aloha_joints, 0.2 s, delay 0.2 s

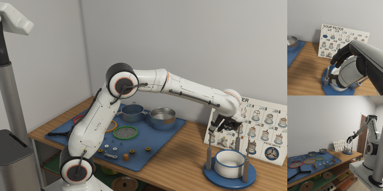R joints 33 26 89 33 63 -69, 677 -182 265, -1 42 -91, 100 2 0, 34, tips 21 39 177, 34 94 179, 8 94 178, -14 57 93, -30 55 84. Torso joints 519. Base. Camera -415 -874 1036, 62 66 -42, 71 -70 -4
[0.573, 0.445, 1.562, 0.569, 1.103, -1.209, 0.25, 0.021, 0.039, 0.177, 0.034, 0.094, 0.179, 0.008, 0.094, 0.178, -0.014, 0.057, 0.093, -0.030, 0.055, 0.084, 0.519, 0.000, 0.000, 0.000]

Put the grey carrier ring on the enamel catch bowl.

[0.472, 0.339, 1.599, 0.525, 1.082, -1.053, 0.25, 0.021, 0.039, 0.177, 0.034, 0.094, 0.179, 0.008, 0.094, 0.178, -0.014, 0.057, 0.094, -0.030, 0.055, 0.084, 0.518, 0.000, 0.000, 0.000]
